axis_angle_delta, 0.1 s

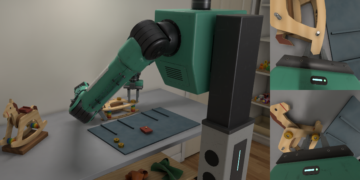R 583 -104 82, 0 0 -100, -75 -66 0, 37. L 594 98 17, -16 -53 -83, -95 30 0, 26. Base. Camera -683 951 673, 73 -61 -31, -64 -77 2

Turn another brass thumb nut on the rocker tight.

right position: 0.0 0.0 1.5; rotation: 0.12 -0.10 0.99 2.0
left position: 0.2 0.5 0.8; rotation: -0.01 0.75 -0.66 0.1; gripper: 4.4
base: 0.0 0.0 0.0
